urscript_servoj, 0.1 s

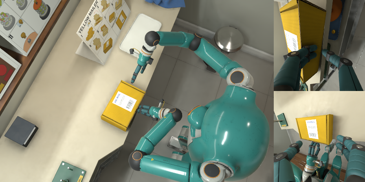R joints 65 47 -24 94 87 -96 146, 510 -129 1017, 5 50 -86, -8 -86 -51, 93, tips 0 -55 146, 12 54 147, -12 54 147. L joints 79 27 -88 122 23 -101 111, 416 -1 860, 70 0 -71, -71 0 -70, 12, tips 0 15 146, 12 -14 147, -12 -15 146. Torso joints 472. Base. Camera 404 449 2390, 5 -34 -94, -92 -37 9
servoj([1.1323, 0.8124, -0.4152, 1.6463, 1.5270, -1.6806, 2.5484]) # right
rq_move(68) # right
set_thumb([0.000, -0.055, 0.146]) # right
set_index([0.012, 0.054, 0.147]) # right
set_middle([-0.012, 0.054, 0.147]) # right
servoj([1.3824, 0.4751, -1.5313, 2.1210, 0.4080, -1.7623, 1.9315]) # left
rq_move(230) # left
set_thumb([0.000, 0.015, 0.146]) # left
set_index([0.012, -0.014, 0.147]) # left
set_middle([-0.012, -0.015, 0.146]) # left
set_torso([0.472])
set_base([0.000, 0.000, 0.0000])

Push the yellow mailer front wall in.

servoj([1.1324, 0.8117, -0.4158, 1.6452, 1.5266, -1.6804, 2.5480]) # right
rq_move(67) # right
servoj([1.3859, 0.4897, -1.5181, 2.0843, 0.4143, -1.7182, 1.9023]) # left
rq_move(229) # left
set_thumb([0.000, 0.015, 0.145]) # left
set_index([0.012, -0.015, 0.147]) # left
